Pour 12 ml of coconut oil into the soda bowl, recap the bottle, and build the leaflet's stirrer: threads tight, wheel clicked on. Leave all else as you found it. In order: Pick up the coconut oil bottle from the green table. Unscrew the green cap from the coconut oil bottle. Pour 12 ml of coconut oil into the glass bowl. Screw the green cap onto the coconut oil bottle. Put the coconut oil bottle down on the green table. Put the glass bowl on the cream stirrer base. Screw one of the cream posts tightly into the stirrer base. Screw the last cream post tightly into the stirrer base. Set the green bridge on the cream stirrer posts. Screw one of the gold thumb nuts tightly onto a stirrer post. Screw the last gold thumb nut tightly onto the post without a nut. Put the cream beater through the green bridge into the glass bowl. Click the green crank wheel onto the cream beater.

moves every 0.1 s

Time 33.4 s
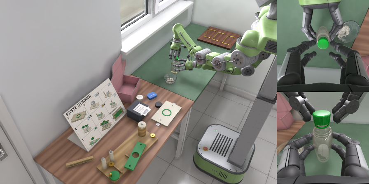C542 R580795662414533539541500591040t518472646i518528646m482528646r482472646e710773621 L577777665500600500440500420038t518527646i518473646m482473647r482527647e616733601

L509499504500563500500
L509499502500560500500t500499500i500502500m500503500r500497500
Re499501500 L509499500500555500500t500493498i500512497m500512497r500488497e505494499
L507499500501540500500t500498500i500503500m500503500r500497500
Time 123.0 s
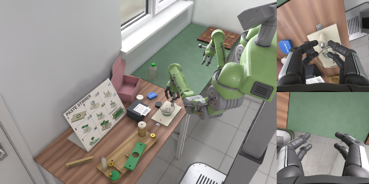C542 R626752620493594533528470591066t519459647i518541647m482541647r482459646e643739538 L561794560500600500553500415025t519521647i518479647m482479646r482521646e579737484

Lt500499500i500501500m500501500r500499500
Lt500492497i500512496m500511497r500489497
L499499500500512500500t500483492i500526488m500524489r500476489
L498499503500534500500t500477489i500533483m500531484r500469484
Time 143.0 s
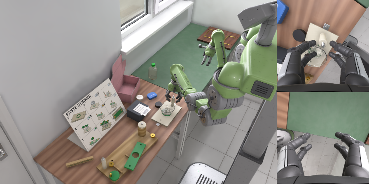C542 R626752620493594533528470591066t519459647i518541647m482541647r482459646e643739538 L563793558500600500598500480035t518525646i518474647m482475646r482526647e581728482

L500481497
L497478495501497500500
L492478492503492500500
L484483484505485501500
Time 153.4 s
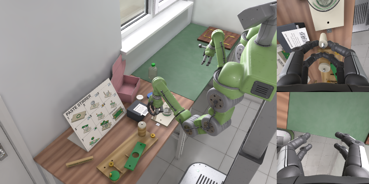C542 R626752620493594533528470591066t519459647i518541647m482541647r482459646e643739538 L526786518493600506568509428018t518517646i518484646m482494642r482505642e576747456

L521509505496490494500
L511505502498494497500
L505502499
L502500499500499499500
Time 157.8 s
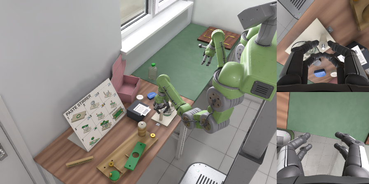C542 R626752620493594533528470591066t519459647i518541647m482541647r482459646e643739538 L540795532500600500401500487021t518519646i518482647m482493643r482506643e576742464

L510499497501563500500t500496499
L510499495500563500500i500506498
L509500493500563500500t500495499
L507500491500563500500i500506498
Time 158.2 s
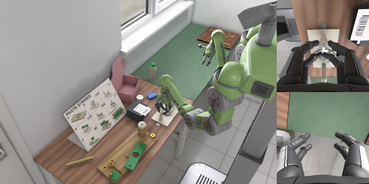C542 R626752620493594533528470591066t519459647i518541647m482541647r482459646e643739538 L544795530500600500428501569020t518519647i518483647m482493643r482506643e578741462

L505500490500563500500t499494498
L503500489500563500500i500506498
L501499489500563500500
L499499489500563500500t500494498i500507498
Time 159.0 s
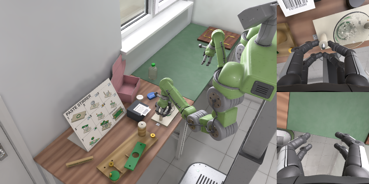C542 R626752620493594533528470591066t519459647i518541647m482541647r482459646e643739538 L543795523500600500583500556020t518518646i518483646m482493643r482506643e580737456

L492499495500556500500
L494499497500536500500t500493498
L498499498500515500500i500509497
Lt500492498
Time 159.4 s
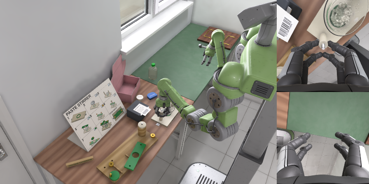C542 R626752620493594533528470591066t519459647i518541647m482541647r482459646e643739538 L540795522500600500600500506020t518518646i518483646m482493643r482506643e579735456

hold
Lt500495497i500506497m500499499r500501499
Lt500502498i500500498m500489501r500511501
Lt500503498i500499498m500486502r500514502
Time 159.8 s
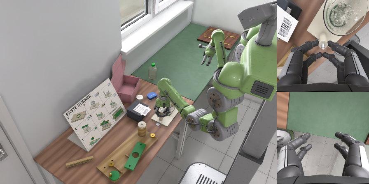C542 R626752620493594533528470591066t519459647i518541647m482541647r482459646e643739538 L541795522500600500600500506021t518519646i518482646m482491643r482508643e579735456

Lt500505499i500498499m500486503r500514503
Lt500505500i500497499r500510502
Lt500504502i500495501m500495502
Lt500501502i500495502m500497501
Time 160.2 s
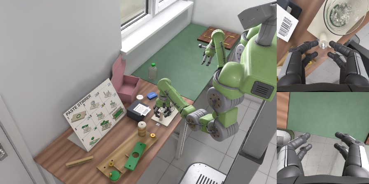C542 R626752620493594533528470591066t519459647i518541647m482541647r482459646e643739538 L540795522500600500600500506029t518524645i518479645m482478646r482522646e579735456

Lr500502501
L501499499501496500500
L504497500501476500500
L507496501500455500500
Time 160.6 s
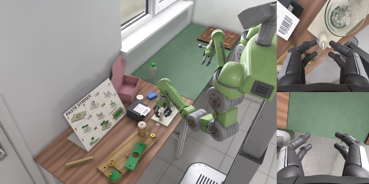C542 R626752620493594533528470591066t519459647i518541647m482541647r482459646e643739538 L541795522500600500598500519032t518524647i518476647m482476647r482524647e579736455

L509497503500442500500
L508498505500438500500
L507499506500437500500
L505500507500437500500
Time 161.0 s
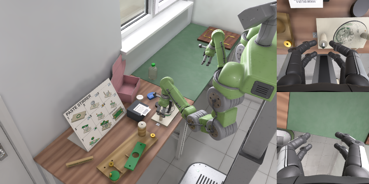C542 R626752620493594533528470591066t519459647i518541647m482541647r482459646e643739538 L544794525500600500551500586032t518524647i518476647m482476647r482524647e580738457

L502500508501437500500
L500499509501437500500
L498499508500437500500
L497499507500437500500
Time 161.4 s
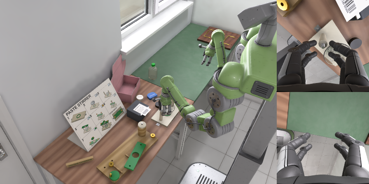C542 R626752620493594533528470591066t519459647i518541647m482541647r482459646e643739538 L544794529500600500465500594032t518524647i518476647m482476647r482524647e579741460

L495500506500437500500
L493500505501437500500
L492499503501437500500
L491499501500437500500
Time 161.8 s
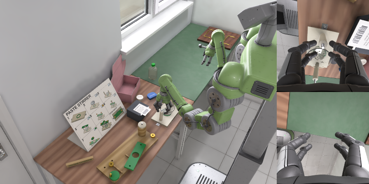C542 R626752620493594533528470591066t519459647i518541647m482541647r482459646e643739538 L542794531500600500405500531032t518524647i518476647m482476647r482524647e577742463

L491499499500437500500
L491499497500437500500
L492499494500437500500
L492499493500437500500
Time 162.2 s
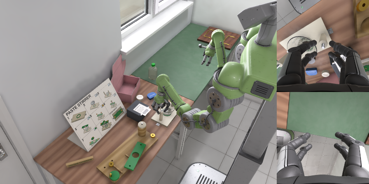C542 R626752620493594533528470591066t519459647i518541647m482541647r482459646e643739538 L538794531500600500416500445032t518524647i518476647m482476647r482524647e575743464

L494500491501437500500
L496499491501437500500
L498500490500437500500
L499499489500437500500
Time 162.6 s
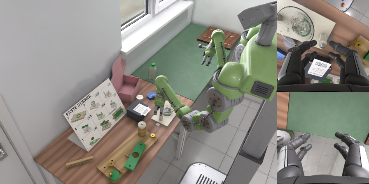C542 R626752620493594533528470591066t519459647i518541647m482541647r482459646e643739538 L536794528500600500490500401032t518524647i518476647m482476647r482524647e575745462

L502500489500437500500
L504500490500438500500t500497500i500503500m500503500r500497500
L506500491500439500500t500495500i500505500m500505500r500495500
L507499493500444500500t500495500i500505500r500495500
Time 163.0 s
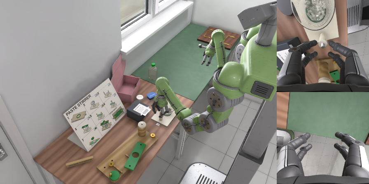C542 R626752620493594533528470591066t519459647i518541647m482541647r482459646e643739538 L537794524500600500570500429028t518522647i518478647m482478647r482522647e576748459

L505499496500463500500t500495500i500505500m500505500r500495500
Lt500496499i500506499m500505499r500494499
Lt500488495i500518493m500517493r500482493
L500499499500504500500t500482492i500526488m500525488r500475488
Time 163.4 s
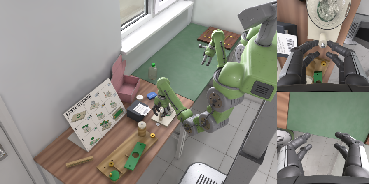C542 R626752620493594533528470591066t519459647i518541647m482541647r482459646e643739538 L538794523500600500590500455020t518518646i518482647m482485645r482514645e577749458

L497499501500524500500t500484493i500523489m500519491r500481491
L495499503500546500500t500485494i500522491m500510496r500491496
L494499506500559500500t500487495i500519492m500506498r500494498
L496499507500562500500t500488496i500518494m500505499r500495499
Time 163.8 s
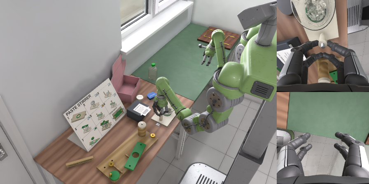C542 R626752620493594533528470591066t519459647i518541647m482541647r482459646e643739538 L537794525500600500554500416018t518517646i518483646m482494642r482506642e576747460

L498499508500563500500t500489496i500516494m500504499r500496499
L500499508500563500500t500490497i500514495m500502500r500497499
L502499508500563500500t500492497i500512496m500500501r500500499
L504499507500563500500t500494498i500509497m500497501r500503501
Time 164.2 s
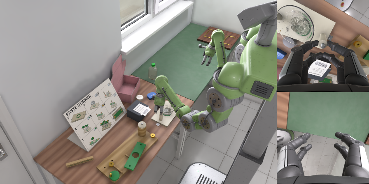C542 R626752620493594533528470591066t519459647i518541647m482541647r482459646e643739538 L536794528499600500469500405019t518517646i518482646m482493643r482506643e575745463

L506499506500563500500t500495499i500507498m500496502r500504502
L508500505500563500500t500496499i500505499m500495502r500505503
L509500503500563499500t500497499m500495502r500505502
L510499501500563499500i500504499m500496501r500504501
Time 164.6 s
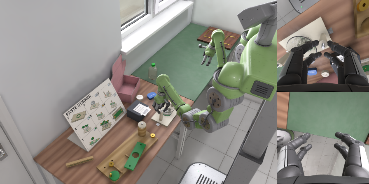C542 R626752620493594533528470591066t519459647i518541647m482541647r482459646e643739538 L539794531500600500406500465020t518518647i518482647m482488645r482511645e575743464

L510500499500563500500t500497499i500503499m500496501r500504501
L510500497500563500500t500497499
L509500495500563500500t500496499i500504499m500499500r500501500
L508500494500563500500t500495498i500506498m500502499r500497499
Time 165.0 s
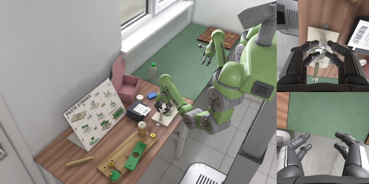C542 R626752620493594533528470591066t519459647i518541647m482541647r482459646e643739538 L543794531500600500414500551021t518518647i518482647m482485646r482515646e577742463

L507500492500563500500t500493497i500508497m500504498r500496498
L506499490500563500500m500505498r500495498
L504499489500563500500t500493498i500510497m500505499r500496499
L501499489500563500500t500490497i500512496m500506498r500494498
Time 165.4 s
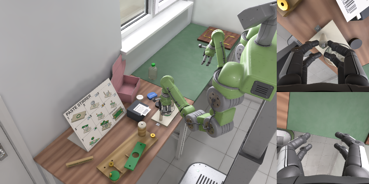C542 R626752620493594533528470591066t519459647i518541647m482541647r482459646e643739538 L545794528500600500475500597020t518518646i518482646m482489644r482511644e579741459

L499499489500563500500i500513496m500505498
L497499490500563500500t500491497i500511496m500502499r500497499
L495499491500562500500t500493498i500508498m500498501r500502501
L494500492500562500500t500495498i500506498m500496502r500504502
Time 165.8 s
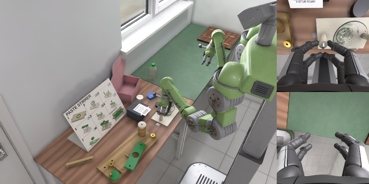C542 R626752620493594533528470591066t519459647i518541647m482541647r482459646e643739538 L544794524500600500568500573019t519518647i518482647m482492643r482507643e580739456

L493500493500562500500t500496499i500505499m500495502r500506502
L492500495500557500500t500497499i500504499m500495502
L495500497500537500500i501503499m500495501r500504501
L498499498t499497499i501503499r500503501
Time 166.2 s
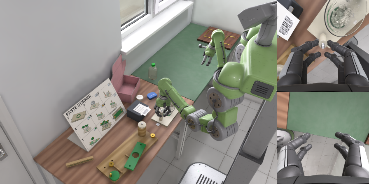C542 R626752620493594533528470591066t519459647i518541647m482541647r482459646e643739538 L541794523500600500599500511020t519518647i518482647m482488645r482512645e579736456

Li501503499
Lt499496499i501506498m500501500r500499500
Lt500497499i501505499
Lt500499500i500502500m500501500r500499500
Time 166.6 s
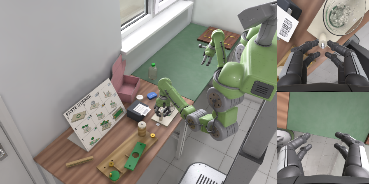C542 R626752620493594533528470591066t519459647i518541647m482541647r482459646e643739538 L541794523500600500600500505020t518518647i518481647m482486646r482513646e579736456

Lt500501500i500499500m500499500r500501500
Lt500501500i500498500m500497500r500503500
Lt500502500i500497500m500496500r500504500
Lt500503500i500497500m500496500r500504500
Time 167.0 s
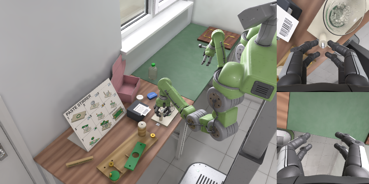C542 R626752620493594533528470591066t519459647i518541647m482541647r482459646e643739538 L541794523500600500600500506024t519520647i518480647m482484645r482515646e579736456

Lt500506500i500495500m500494501r500507501
Lt500504500m500494501r500507501
Lm500494501r500506501
Li500499499
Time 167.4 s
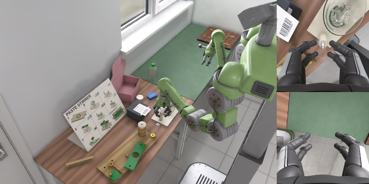C542 R626752620493594533528470591066t519459647i518541647m482541647r482459646e643739538 L541794523500600500600500506033t519524647i518476647m482479646r482521646e579736456

Lr500502500
hold
L501500499500497500500r500501500
L504500500500477500500
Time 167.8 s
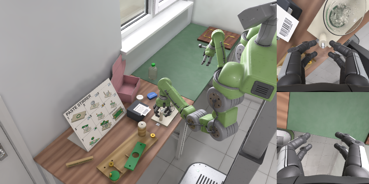C542 R626752620493594533528470591066t519459647i518541647m482541647r482459646e643739538 L541794523500600500600500506033t519524647i518475646m482476647r482524646e579736456

L507499501500455500500
L508499502500442500500
L508500504500438500500
L506500506500437500500
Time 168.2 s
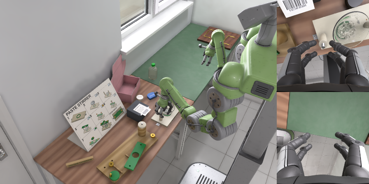C542 R626752620493594533528470591066t519459647i518541647m482541647r482459646e643739538 L544794524500600500569500572033t519524647i518475646m482476647r482524647e580739456

L505499507500437500500
L503499508501437500500
L501500508501437500500
L498499508500437500500
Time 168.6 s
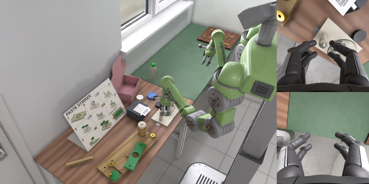C542 R626752620493594533528470591066t519459647i518541647m482541647r482459646e643739538 L545794528500600500487500599033t519524647i518475646m482476647r482524647e579741459

L496499507500437500500
L495499506500437500500
L493500505500437500500
L492499504501437500500
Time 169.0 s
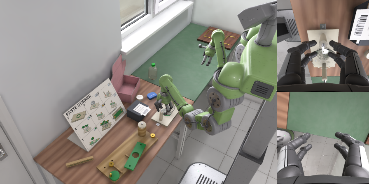C542 R626752620493594533528470591066t519459647i518541647m482541647r482459646e643739538 L543794531500600500415500552033t519524647i518475646m482476647r482524647e577742463

L491499501501437500500
L491499499500437500500
L491500497500437500500
L492499495500437500500
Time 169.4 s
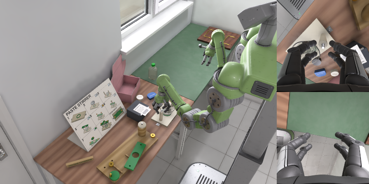C542 R626752620493594533528470591066t519459647i518541647m482541647r482459646e643739538 L539794531500600500406500466033t519524647i518475646m482476647r482524647e575743464

L492499493500437500500
L494499492500437500500
L496500490500437500500
L498500489500437500500
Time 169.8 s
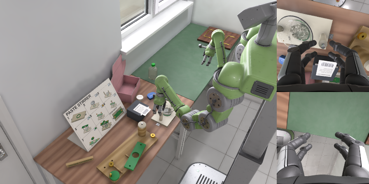C542 R626752620493594533528470591066t519459647i518541647m482541647r482459646e643739538 L536794528500600500467500406033t519524647i518475646m482476647r482524647e575745463

L500499489500437500500
L502499490500437500500
L504499490500437500500t500496499i500502500m500503500r500497500
L506500491500439500500t500494499i500504500m500505500r500495500
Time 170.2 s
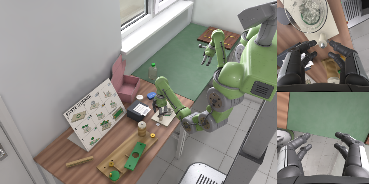C542 R626752620493594533528470591066t519459647i518541647m482541647r482459646e643739538 L537794525500600500553500415033t519524647i518475646m482476647r482524647e576748460

L506500493500444500500
L504500495500464500500t500495500i500504500m500505500r500495500
L502500497500485500500i500504500m500504500r500496500
Lt500501500i500504500
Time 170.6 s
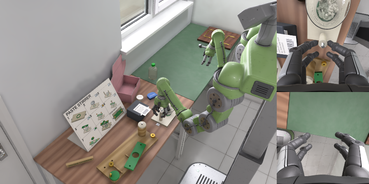C542 R626752620493594533528470591066t519459647i518541647m482541647r482459646e643739538 L538794523500600500589500455022t519518647i518480646m482482647r482518647e577749458

L500499500500504500500t500498499i500503499m500503499r500497499
L497499502500524500500t500492497i500510496m500511496r500490496
L495500504500545500500t500486494i500518492m500518492r500483492
L495499505500558500500t500484494i500522491m500520491r500480491
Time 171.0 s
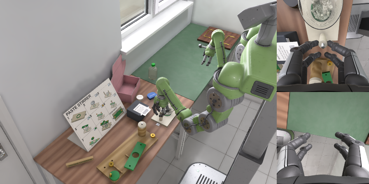C542 R626752620493594533528470591066t519459647i518541647m482541647r482459646e643739538 L538794524500600500578500437020t519518646i518482646m482488645r482512645e576748459

L495499507500562500500i500520492m500512494r500487494
L497499508501563500500m500509496r500491496
L499499508501563500500t500487495i500517493m500507497r500493497
L502499508500563500500t500488496i500515495m500505499r500495499
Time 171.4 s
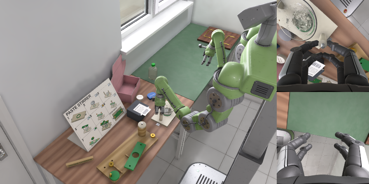C542 R626752620493594533528470591066t519459647i518541647m482541647r482459646e643739538 L536795527500600500491500400018t519517646i518482645m482494642r482506642e575746462

L504499508500563500500t500490496i500513495m500503499r500497499
L506499507500563500500t500491497i500511497m500502500r500498500
L507499505500563500500t500492497i500509497m500499500r500500501
L509499503500563500500t499494498i500507498m500498501r500502501
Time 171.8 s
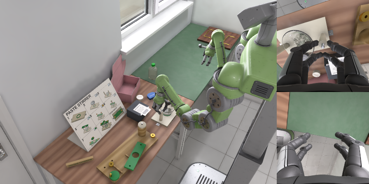C542 R626752620493594533528470591066t519459647i518541647m482541647r482459646e643739538 L538794531500600499416500445019t519517646i518482646m482493643r482507643e575744464

L510500501500562500500t499495498i500506498m500497501r500503501
L510500499500563500500t500496499i500504499m500496501r500504501
Re500501501 L510499497500563500500t500496499m500496501r500504501e505494495
L510499495500563500500
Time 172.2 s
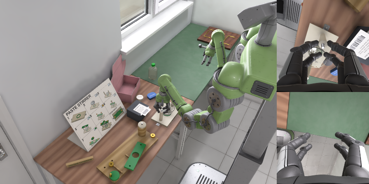C542 R626752620493594533528470591066t519459647i518541647m482541647r482459646e643739538 L541795531500600500402500519020t518518647i518482646m482490644r482510644e577742463

L509500493500563500500t500494498i500506498m500501500r500499500
L507500492500563499500i500507498
L505500491500563499500t500493497m500503499r500497499
L503500490500563500500m500501499r500499499
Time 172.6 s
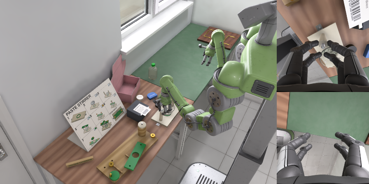C542 R626752620493594533528470591066t519459647i518541647m482541647r482459646e643739539 L544795529500600500464500593020t519518647i518482646m482490644r482510644e579741460

L502500489500563500500t500494498i500505499
L499500489500563500500m500499500r500501500
L497500489500563500500t500493498i500508498m500501500r500499500
L495500490500563500500t499492497i500510497m500503499r500497499
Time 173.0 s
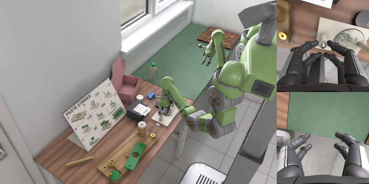C542 R626752620493594533528470591066t519459647i518541647m482541647r482459646e643739539 L544795525500600500550500587020t519517646i518482646m482491644r482510644e580739457

L494500491500563500500
L492500493500561500500i500508498m500501500r500499500
L492500495500556500500t500493498i500507498m500499501r500501501
L495499497500536500500t500494498i500506498m500498501r500502501
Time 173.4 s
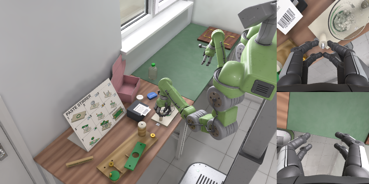C542 R626752620493594533528470591066t519459647i518541647m482541647r482459646e643739539 L542795523500600500596500528019t518517646i518482646m482492643r482508643e579737456

Lt500495498i500505498m500497501r500502501
Li500504499m500497501r500503501
Lt500496499i500503499m500496501r500504501
Lt500497500i500502500m500498501r500502501
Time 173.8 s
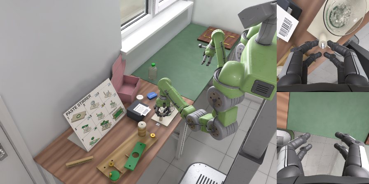C542 R626752620493594533528470591066t519459647i518541647m482541647r482459646e643739539 L541795523500600500600500507020t519518646i518482646m482489644r482511645e579736456

Lt500499500i500501500m500501500r500499500
Lt500501500i500499500
L500500498m500501499r500499499
Lt500502499i500498499m500498499r500501499
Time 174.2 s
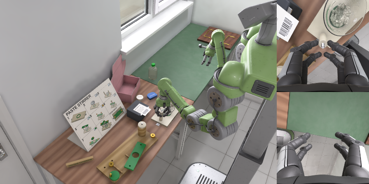C542 R626752620493594533528470591066t519459647i518541647m482541647r482459646e643739538 L541795523500600500600500507023t519519647i518480646m482490645r482510645e579736456

Lt500502500i500497500m500497500r500503500
Lt500506500i500494500m500491501r500509501
Lt500505500i500496501m500490502r500511502
Lt500503500m500490502r500510502
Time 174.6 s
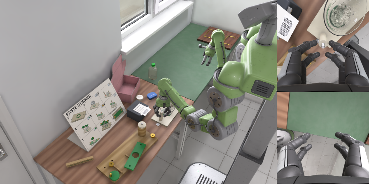C542 R626752620493594533528470591066t519459647i518541647m482541647r482459646e643739539 L541795522500600500600500507032t519524647i518476646m482483645r482517645e579736456

Lr500507501
Lm500496501r500504501
hold
L501499499500497500500
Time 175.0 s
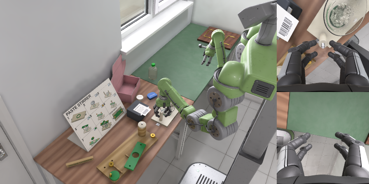C542 R626752620493594533528470591066t519459647i518541647m482541647r482459646e643739539 L541795523500600500600500507033t519524647i518475647m482477646r482523646e579736456

L504499500500477500500m500499500r500501500
L507500501500455500500
L508500503500443500500
L508499504500439500500
